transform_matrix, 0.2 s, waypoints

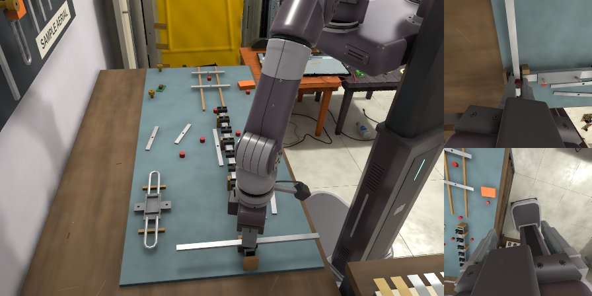R 343 67 260, 0 0 -100, 0 -100 0, 94. L -196 613 78, 0 -1 -100, 76 -65 1, 15. Base. Camera -537 903 667, 66 -42 -63, -53 -85 2
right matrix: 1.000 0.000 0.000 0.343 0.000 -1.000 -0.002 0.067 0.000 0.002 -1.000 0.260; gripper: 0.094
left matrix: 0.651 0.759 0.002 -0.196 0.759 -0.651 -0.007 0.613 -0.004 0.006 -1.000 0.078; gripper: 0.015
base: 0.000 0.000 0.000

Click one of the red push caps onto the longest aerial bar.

right matrix: 1.000 0.000 -0.001 0.343 0.000 -1.000 -0.001 0.067 -0.001 0.001 -1.000 0.260
left matrix: 0.651 0.759 0.003 -0.195 0.759 -0.651 -0.008 0.612 -0.004 0.007 -1.000 0.074; gripper: 0.000
